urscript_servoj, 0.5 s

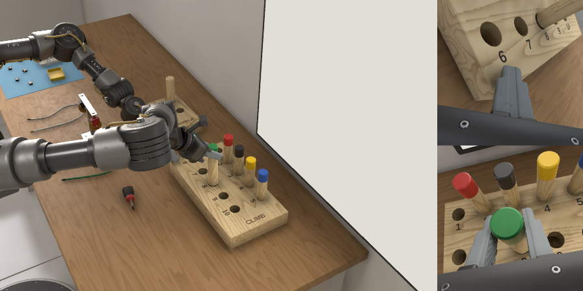R joints 107 38 -121 107 -46 -38 -27, 669 -272 173, 75 -2 -66, -3 -100 0, 29. L joints 86 7 -123 79 2 -2 -46, 613 -123 67, 29 -80 -53, -61 -58 54, 0. Torso joints 758. Base. Camera 42 -1280 1182, 41 65 -64, 84 -54 0
servoj([1.8695, 0.6552, -2.1201, 1.8761, -0.8099, -0.6686, -0.4649]) # right
rq_move(187) # right
servoj([1.4945, 0.1190, -2.1541, 1.3708, 0.0336, -0.0320, -0.8101]) # left
rq_move(255) # left
set_torso([0.758])
set_base([0.000, 0.000, 0.0000])

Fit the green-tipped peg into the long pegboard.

servoj([1.8026, 0.6550, -2.1304, 1.8485, -0.7395, -0.7079, -0.5178]) # right
rq_move(255) # right
servoj([1.4860, 0.1078, -2.1590, 1.3502, 0.0224, -0.0217, -0.8060]) # left
set_base([0.000, 0.000, -0.0003])
